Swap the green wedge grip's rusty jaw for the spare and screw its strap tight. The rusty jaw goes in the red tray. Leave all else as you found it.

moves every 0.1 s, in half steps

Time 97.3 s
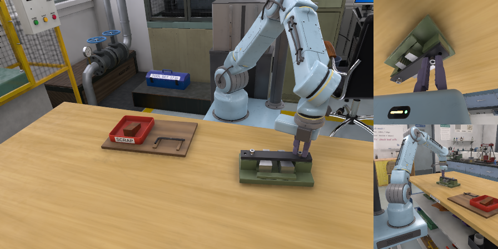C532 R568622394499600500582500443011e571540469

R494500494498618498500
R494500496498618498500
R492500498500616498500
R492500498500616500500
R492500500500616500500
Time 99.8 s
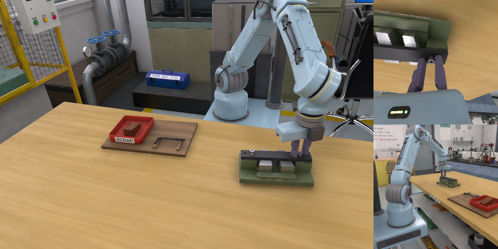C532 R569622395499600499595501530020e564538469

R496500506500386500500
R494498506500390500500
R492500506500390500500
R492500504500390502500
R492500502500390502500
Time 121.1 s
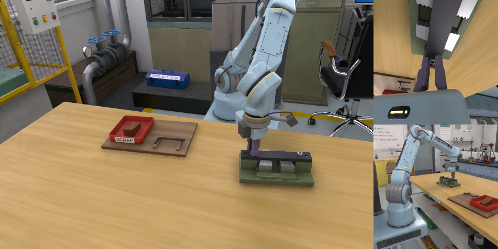C532 R537622398499600500519500402012e565539468

R490502499500616500500
R490502501500618500500e549530486
R490502502500618500500e553536483
R492502504500618500500
R492502504500618500500
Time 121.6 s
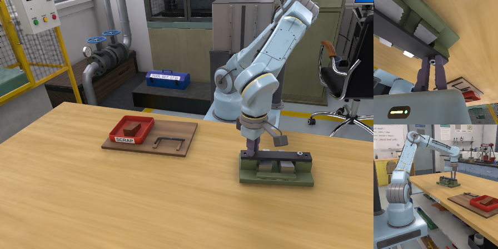C532 R535622398500600500420500440012e578547464

R494500504500596500500
R496500502500548500500
R496500502
hold
hold
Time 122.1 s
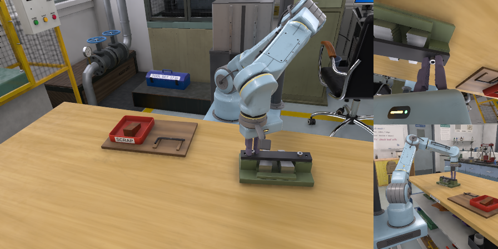C532 R535622398500600500405500470012e583552462

R498500496500450500510
R498502492500400502508
R500500492500382500500
R508500494500380500500
R508498496500380500500e457472512
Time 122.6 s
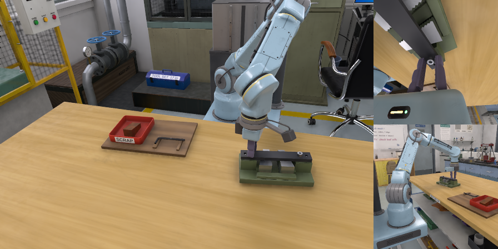C532 R535622397499600500468500405020e572544465

R510500499500384500500e463478512
R510500501500382500500
R508500504500382500500
R506500504500384502500
R506500506500382502500
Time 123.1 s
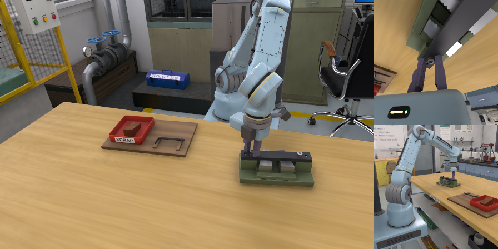C532 R538622397499600500571501430020e561538468

R506498508500384500500
R504500508502382500500
R501500510502384500500e472488507
R501500510500386500500
R499500510500388500500
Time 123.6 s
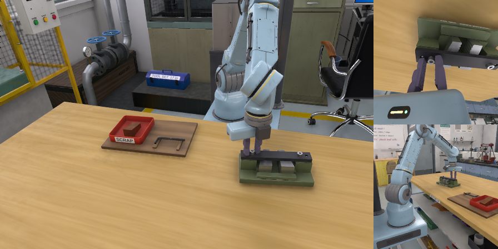C532 R538622400499600500595501532020e551534471

R494500506500390500500
R494500506500390500500
R494500506500390500500
R492500504500392498500
R492500502500394498500
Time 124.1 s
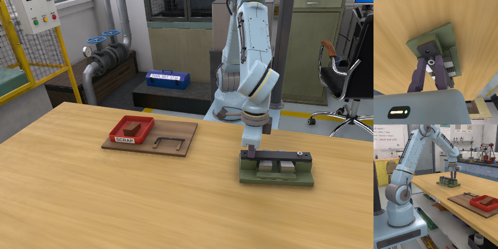C532 R537622401499600500521500598020e542532472

R492500500500394500500e478500501
R492500498500394500500e480502501
R492498498500406500500
R496500496500448500500
R502500496500498500480
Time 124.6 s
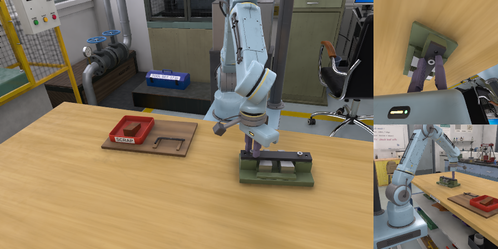C532 R535622400499600500450499587020e537532473

R506500498500552500500
R506500500500592500500
R506500500500606500500
R506502498500608500500
R506502496500606500500
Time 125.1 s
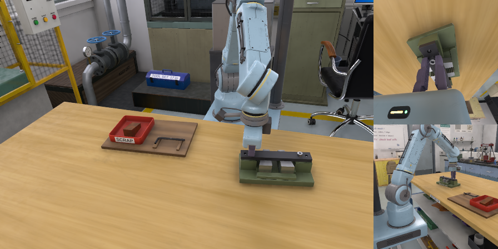C532 R537622400499600500535500594013e542533472

R506502496500606500500e534504496
R504502494500608502500
R504502492500612502500
R502502492498612502500
R502502492500612502500
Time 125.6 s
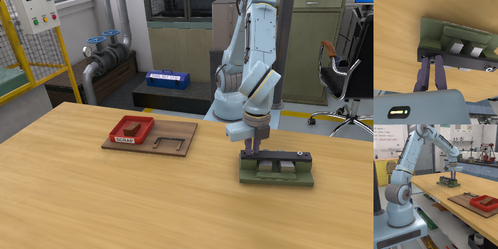C532 R538622400500600500596500527012e550534471

R499502490500612502500
R498502490500616502500e542512490
R496502490500616502500e543514488
R494502492500618502500e541516488
R492502492500616502500e541518488
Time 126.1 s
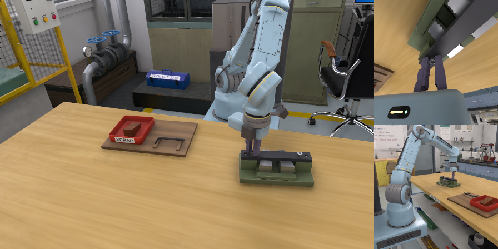C532 R537622398500600500560500420012e560537469

R492502494500620502500e543522486
R490502497500618502500e545524486
R490502499500618500500e545526486
R490502501500618500500
R492502502500616500500
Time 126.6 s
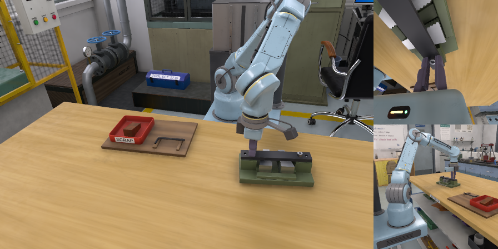C532 R536622398500600500464499407012e572543466

R492502502502618500500
R492502504500620500500
R494502504500618500500e553548479
R496502506500618500500
R496502504500596500500
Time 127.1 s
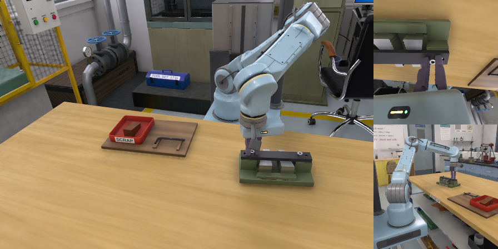C532 R535622399499600500400499501012e585554461

R498502502500550500500
hold
hold
R496502496500450500510
R494502494500400500508
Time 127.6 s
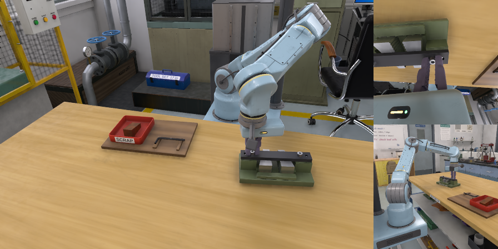C532 R534622399499600500401499489015e586555460

R496502492500382500500
R504498492500380500500
R506498494500380500500e455464514
R508498494500382500500
R510500496500382500500
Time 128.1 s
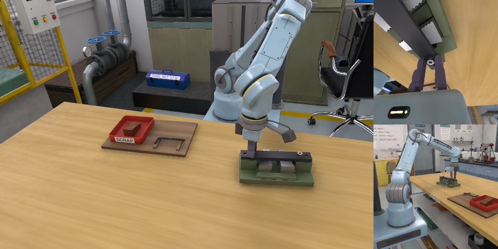C532 R536622397499600500468500405020e573544464

R508500500500384500500
R508500502500384500500
R508500502500384500500
R508500504500384502500
R506498508500382502500
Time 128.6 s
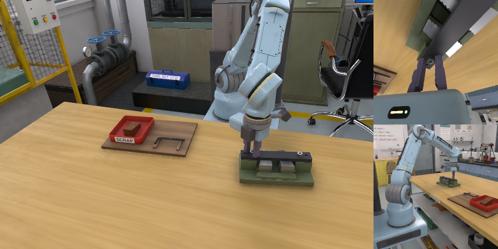C532 R537623397499600500563500422020e560537468

R506498508502382500500e469486512
R502500508502384500500e470490509
R502502510500384500500e468490510
R499500510500386500500e469488512
R498500508500388500500
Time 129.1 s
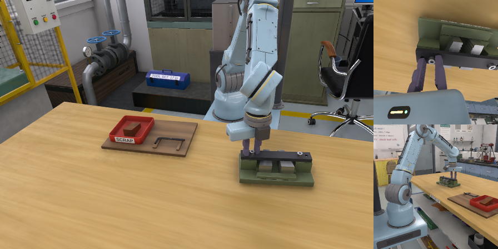C532 R538622399499600500598501521020e551534471

R496500508500388500500
R494498506500388500500
R494500506500392500500
R492502504500394500500
R492500502500394498500
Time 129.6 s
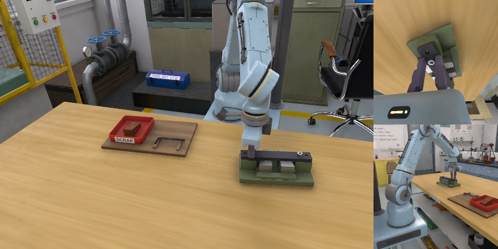C532 R537622401499600500522500598020e542532472

R492498500500394498500e476500501
R492500498500392500500
R494500498500406500500
R496500496500448500500
R502500496500498500480
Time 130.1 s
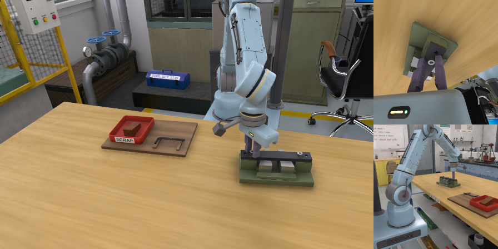C532 R535622400499600500450500587020e536533472

R506500498500554500500
R506500500500592500500
R506500500500604500500
R506500498500608500500
R506500496500608500500
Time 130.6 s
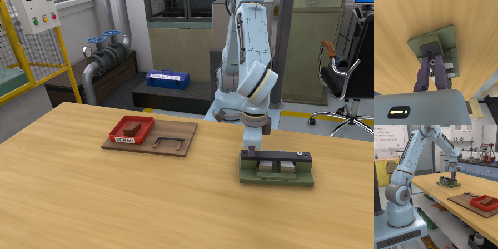C532 R536622400499600500535500594012e541533472

R506500496500608500500e536504494
R504500494500608500500
R504500492500610500500
R502500492500614500500
R499500490500614500500
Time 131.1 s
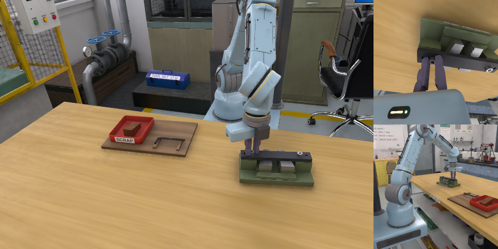C532 R538622400500600500599500517012e550534471

R498500490500612502500
R496500490500616502500e539514488
R496500490500616500500e541516488
R494500490500618500500
R492500492500618502500
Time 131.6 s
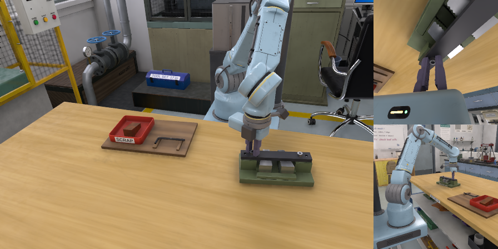C532 R538622398500600500568500427012e560537469

R490500495500616502500
R490500497500620502500
R490500499500620500500e549528484
R490500499500620500500
R490500501500618500500
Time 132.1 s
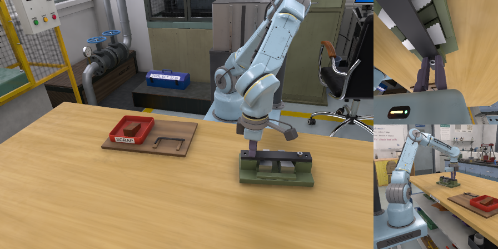C532 R536622398500600500454500411012e572543465

R490502502500618500500
R490502504500620500500
R494500502500600502500
R496500498500552502500
hold
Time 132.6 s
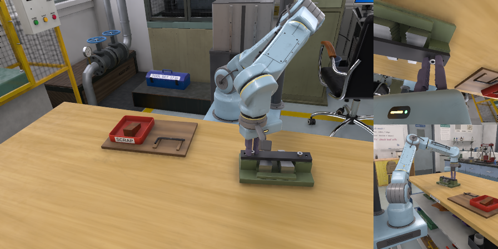C532 R535622399499600501405500467011e582551462

R496500496498504500500
hold
R496500496498502500510
R496500496498502500508
hold
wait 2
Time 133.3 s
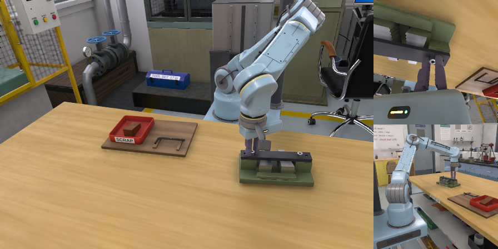C532 R535622399500600501405500469011e582551462

hold
hold
hold
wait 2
R494492502500498500500
R486476507498494502500
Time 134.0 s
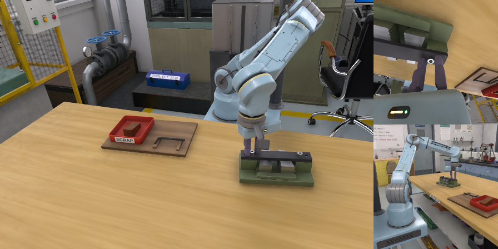C532 R534621399499600500405499468019e581551462

R467470518492484502493
R438480537486470505500
R415492552480458509500e456446542
R407494559479454511500
R407494557481454513500
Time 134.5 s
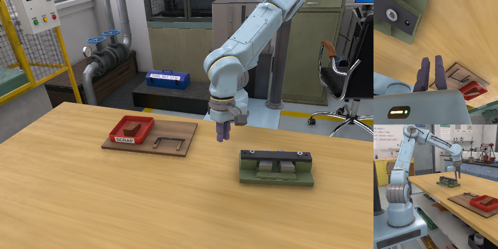C532 R514617410495598483422486440012e571538472

R407494557481456515500
R407494557481456517500
R407494559481456519500
R411494555483458521500
R417494552485460521500
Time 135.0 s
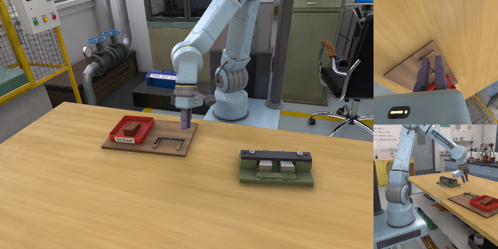C532 R489616426490592463456463418012e548525488

R424498546485464519500
R432510541487470519500
R446524535491476516500
R471532517497486510500
R488532507
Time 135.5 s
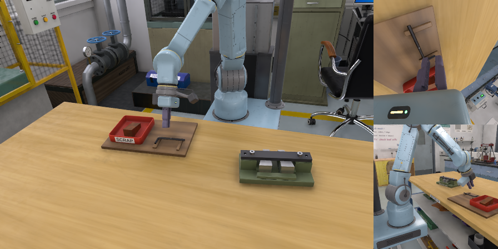C532 R475621434488588453480452415012e534523493

R500518500
R500506500
hold
hold
hold
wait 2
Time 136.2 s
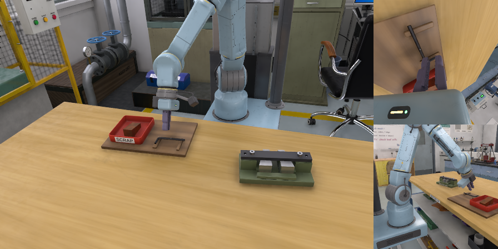C532 R475622434488588453480452415012e533524491

R502508504
R502518508498500500500
R502528510
R501536512
R500536508
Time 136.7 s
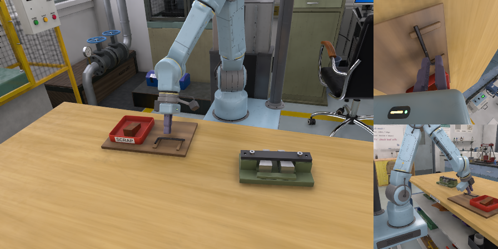C532 R476628436488587453480451415012e531525489

R500528502
R500520496
R498514494
R500510496
R502506500500500500488
